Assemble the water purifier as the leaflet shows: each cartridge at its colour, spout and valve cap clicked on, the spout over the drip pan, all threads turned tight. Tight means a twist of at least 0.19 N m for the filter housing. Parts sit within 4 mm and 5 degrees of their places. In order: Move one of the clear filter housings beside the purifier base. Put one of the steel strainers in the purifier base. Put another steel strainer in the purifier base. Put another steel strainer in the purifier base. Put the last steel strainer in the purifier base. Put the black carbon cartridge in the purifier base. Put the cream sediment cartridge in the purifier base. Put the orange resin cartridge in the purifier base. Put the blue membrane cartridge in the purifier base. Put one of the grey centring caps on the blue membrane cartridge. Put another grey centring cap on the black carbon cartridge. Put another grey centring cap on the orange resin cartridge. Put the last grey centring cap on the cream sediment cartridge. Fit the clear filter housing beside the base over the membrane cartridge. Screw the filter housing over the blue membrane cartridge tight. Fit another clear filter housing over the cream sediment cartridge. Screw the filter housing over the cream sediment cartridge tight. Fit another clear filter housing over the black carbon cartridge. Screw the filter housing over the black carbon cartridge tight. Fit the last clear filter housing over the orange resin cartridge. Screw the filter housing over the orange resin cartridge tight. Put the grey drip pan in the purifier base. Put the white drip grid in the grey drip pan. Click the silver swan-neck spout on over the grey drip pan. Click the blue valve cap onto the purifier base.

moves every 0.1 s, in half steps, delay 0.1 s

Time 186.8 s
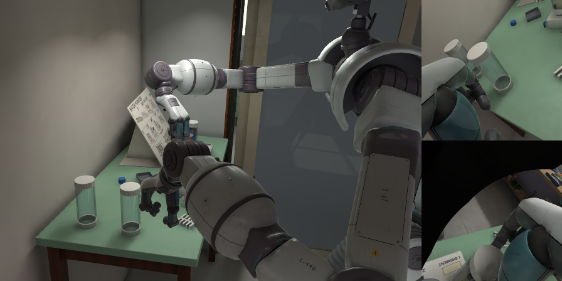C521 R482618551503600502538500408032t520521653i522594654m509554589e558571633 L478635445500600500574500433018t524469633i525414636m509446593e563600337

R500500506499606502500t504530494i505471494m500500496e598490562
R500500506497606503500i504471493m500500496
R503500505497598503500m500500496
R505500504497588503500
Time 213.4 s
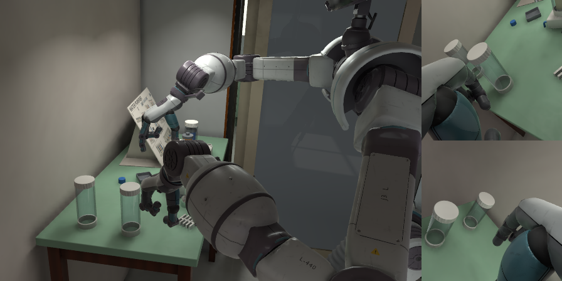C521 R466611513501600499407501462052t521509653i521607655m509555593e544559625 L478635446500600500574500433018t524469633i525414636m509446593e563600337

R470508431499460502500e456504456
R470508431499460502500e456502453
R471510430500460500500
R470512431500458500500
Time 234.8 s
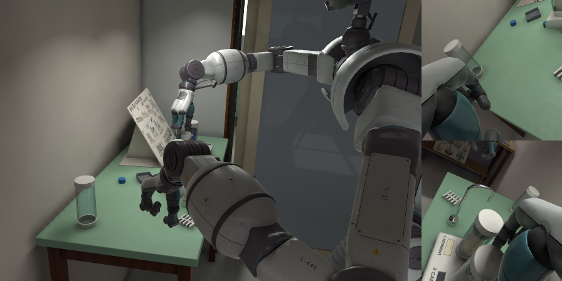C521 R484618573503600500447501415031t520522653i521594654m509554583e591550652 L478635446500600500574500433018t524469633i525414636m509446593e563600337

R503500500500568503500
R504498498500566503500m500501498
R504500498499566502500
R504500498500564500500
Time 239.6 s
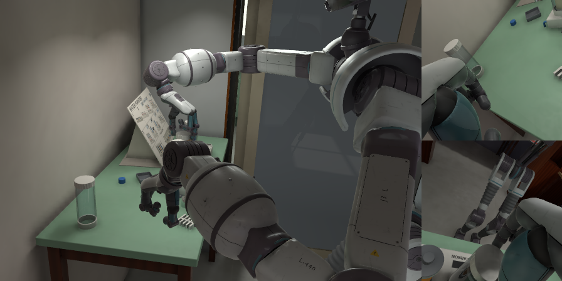C521 R485618572500600501590500456039t521517653i521599655m509554593e553550633 L478635445500600500574500433018t524469633i525414636m509446593e563600337

hold
R500502500501502498500t500503500i500497500
R500500500501506498500t500507500i500495500
R500500500500510500500t500505500
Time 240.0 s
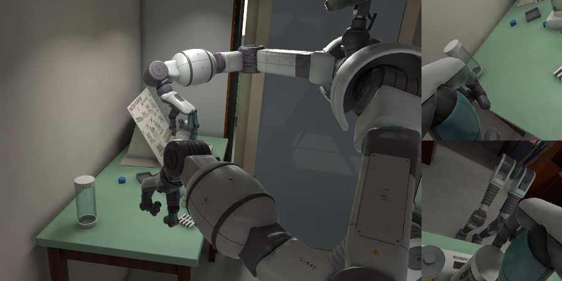C521 R485618573501600501589500455036t521519653i521597655m509554593e552550633 L478635445500600500574500433018t524469633i525414636m509446593e563600337

R502500501500518500500t500504500i501500500
R502500501500538500500t501508499i501491499m500500499
R500500503500572500500t502519497i503480497m500499496e552502535
R500500503499600502500t504529494i504470494
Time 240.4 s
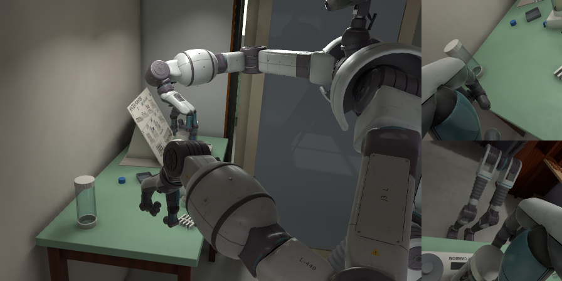C521 R485618573502600502573500432033t521521653i522595654m509554592e558550636 L478635445500600500574500433018t524469633i525414636m509446593e563600337

R502500504499612502500t503529494i504472494m500500496e597498556
R502500504497612503500t503530493i504470493m500500496
R502500504497612503500m500500496e610488551
R502500504497608503500m500500496
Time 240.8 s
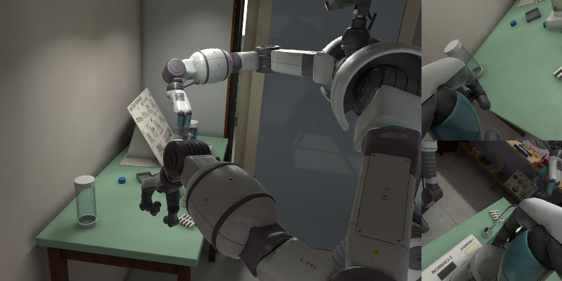C521 R485618573502600501503501400031t520522653i522594654m509554586e577549647 L478635446500600500574500433018t524469633i525414636m509446593e563600337

R503500503497598503500m500500496
R503500503497588503500
R502500501497578503500t505529493m500500496e561480519
R502500501500570503500
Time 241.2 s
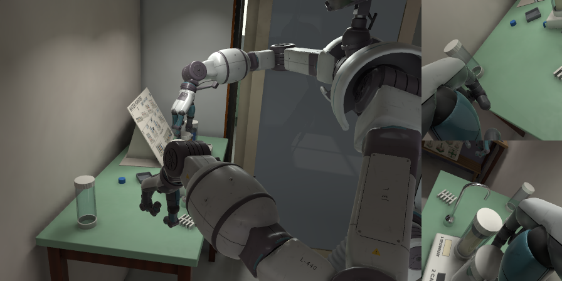C521 R485618573502600499442500418031t520522653i522594654m509554582e592546652 L478635446500600500574500433018t524469633i525414636m509446593e563600337

R503500503500566503500
R504500501500566503500m500502498
R503500500502566501500
R503500500502566501500
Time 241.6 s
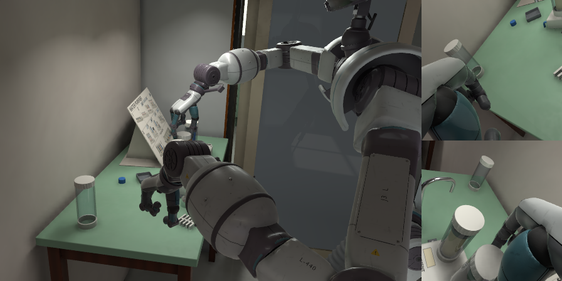C521 R485618573501600499412501453032t522522653i522594654m509556579e598545654 L478635446500600500574500433018t524469633i525414636m509446593e563600337

R503500500502566501500
R503500500502572501500
R503500500502576501500
R501500498502582501500
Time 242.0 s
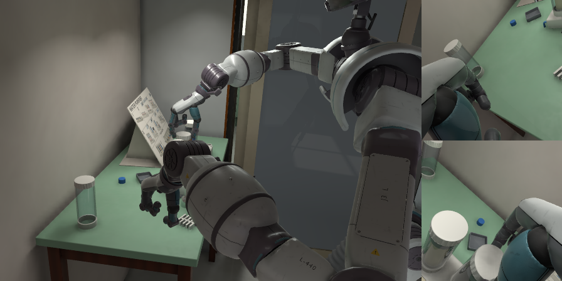C521 R485618574500600498400500502032t522522653i522594654m509556578e595547653 L478635446500600500574500433018t524469633i525414636m509446593e563600337

R501500498502592501500
R501500498503602500500e401514467
R500500497503608500500
R500500497504604498500e383516448
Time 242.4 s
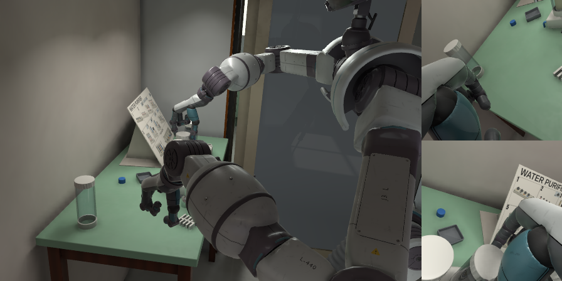C521 R485618573498600497424500565033t522522653i522594654m509556578e579551647 L478634446500600499574500433018t524469633i525414636m509446593e563600337

R500498497504568498500
R498498499504528498500
hold
hold
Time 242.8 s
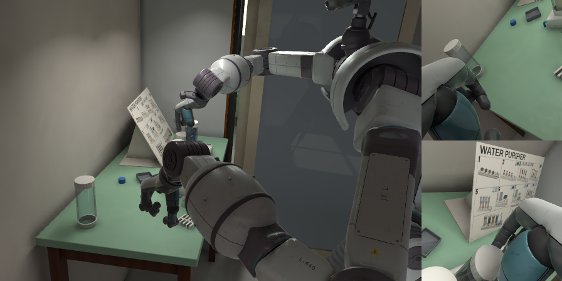C521 R486618573498600499447500585033t522522653i522594654m509556578e569553643 L478635446500600500574500433018t524469633i525414636m509446593e563600337

R500498500
hold
R500498500500502500500t502515498i502485498
R500498500500506500500t501500500i500499500
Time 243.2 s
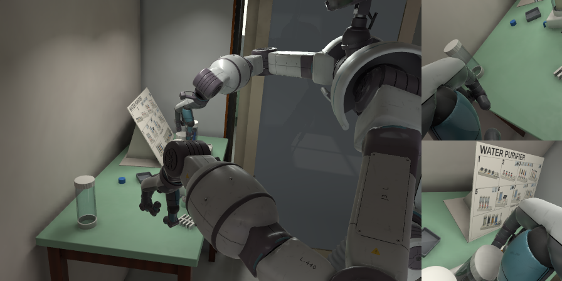C521 R486618573499600499448500585033t522522653i522594654m509556578e569553643 L478635446500600500574500433018t524469633i525414636m509446593e563600337

Rt500499500i500501500
R500500500500498500500
R500500500500472500500t500500499i500501500
R500500500500436500500t500499500e564484533
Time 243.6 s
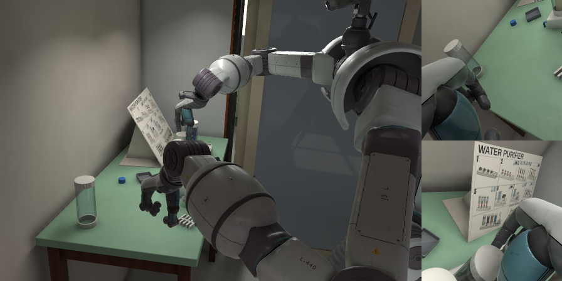C521 R485618573499600499443500582036t522519653i522596655m509556578e570552643 L478635445500600500574500433018t524469633i525414636m509446593e563600337

R500500503500408500500t500497500i500503500
R502498504499396502500t500497500
R503498503499398502500t500498500i500502500e603482537
R500498503497406503500i500499500m500499505
